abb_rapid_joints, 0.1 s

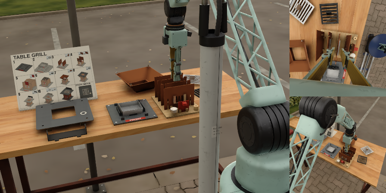R joints 1 39 93 0 46 89, 860 -18 160, 2 0 -100, -100 0 -2, 28. Torso joints 150. Camera -765 568 852, 88 -23 -42, -27 -96 -5
MoveAbsJ [1.3,39.3,93.2,0.3,46.3,88.6], vmax, fine, tool0;
g_MoveTo 27.6;
Set_torso [149.9];

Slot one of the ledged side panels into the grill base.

MoveAbsJ [1.4,39.5,93.4,0.3,45.9,88.6], vmax, fine, tool0;
